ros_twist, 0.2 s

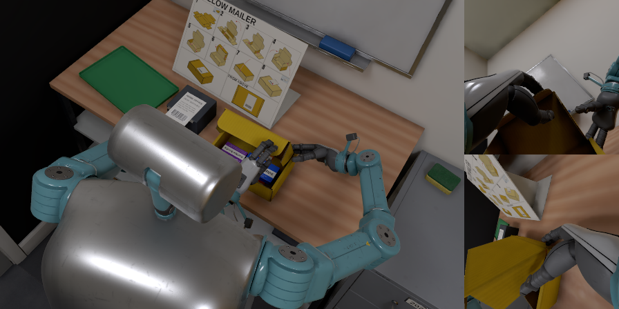R 559 -167 850, -39 92 -5, 70 26 -66, 96, tips 15 -12 123, 21 105 124, 4 106 125. L 473 -115 929, 90 -38 -22, -22 5 -98, 46, tips 15 -21 124, 21 -81 123, 5 -82 124. Base. Camera -240 -212 1991, 53 15 -83, 34 -94 4

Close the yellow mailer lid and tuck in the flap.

right_twist: {linear: {x: 0.000, y: 0.000, z: 0.000}, angular: {x: 0.00, y: 0.00, z: 0.00}}
right_gripper: {position: 0.096}
right_thumb: {thumb_x: 0.000, thumb_y: 0.000, thumb_z: 0.000}
right_index: {index_x: 0.000, index_y: 0.000, index_z: 0.000}
right_middle: {middle_x: 0.000, middle_y: 0.000, middle_z: 0.000}
left_twist: {linear: {x: -0.050, y: 0.014, z: -0.057}, angular: {x: 0.03, y: 0.12, z: -0.04}}
left_gripper: {position: 0.048}
left_thumb: {thumb_x: 0.000, thumb_y: 0.000, thumb_z: 0.000}
left_index: {index_x: 0.004, index_y: 0.004, index_z: 0.006}
left_middle: {middle_x: -0.012, middle_y: 0.004, middle_z: 0.003}
cmd_vel: {linear: {x: 0.000, y: 0.000}, angular: {z: 0.00}}
